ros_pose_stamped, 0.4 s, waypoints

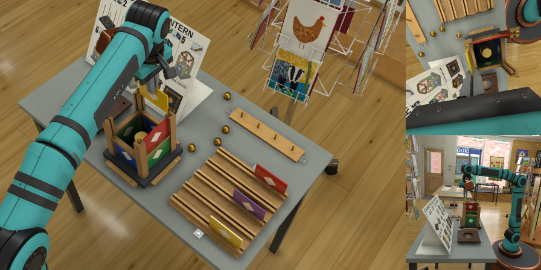R 621 156 253, 0 0 -100, -100 2 0, 3. Camera 78 -397 1172, 46 32 -83, 62 -78 4
pose: {position: {x: 0.6213, y: 0.1561, z: 0.2525}, orientation: {x: 0.700, y: -0.715, z: 0.000, w: 0.001}}
gripper: {position: 0.0032}

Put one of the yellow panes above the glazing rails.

pose: {position: {x: 0.6211, y: 0.1551, z: 0.2349}, orientation: {x: 0.700, y: -0.715, z: 0.000, w: 0.000}}
gripper: {position: 0.0002}
